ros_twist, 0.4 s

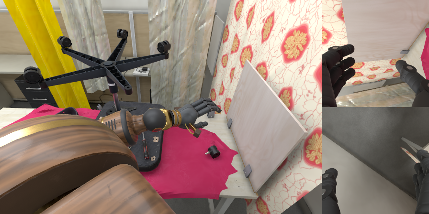R 434 -371 549, 0 0 -100, 0 100 0, 126, tips 0 -75 145, 23 74 147, 0 74 147, -23 74 147. L 562 285 372, 91 -33 -27, -24 12 -96, 69, tips 0 44 145, 23 -42 146, 0 -42 146, -23 -42 146. Camera 107 63 814, 51 56 -65, 74 -67 0

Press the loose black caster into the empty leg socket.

right_twist: {linear: {x: 0.000, y: 0.000, z: 0.000}, angular: {x: 0.00, y: 0.00, z: 0.00}}
right_gripper: {position: 0.126}
right_thumb: {thumb_x: 0.000, thumb_y: 0.000, thumb_z: 0.000}
right_index: {index_x: 0.000, index_y: 0.000, index_z: 0.000}
right_middle: {middle_x: 0.000, middle_y: 0.000, middle_z: 0.000}
right_ring: {ring_x: 0.000, ring_y: 0.000, ring_z: 0.000}
left_twist: {linear: {x: 0.031, y: 0.033, z: -0.125}, angular: {x: -0.66, y: 0.59, z: 0.54}}
left_gripper: {position: 0.069}
left_thumb: {thumb_x: 0.000, thumb_y: 0.000, thumb_z: 0.000}
left_index: {index_x: 0.000, index_y: 0.000, index_z: 0.000}
left_middle: {middle_x: 0.000, middle_y: 0.000, middle_z: 0.000}
left_ring: {ring_x: 0.000, ring_y: 0.000, ring_z: 0.000}
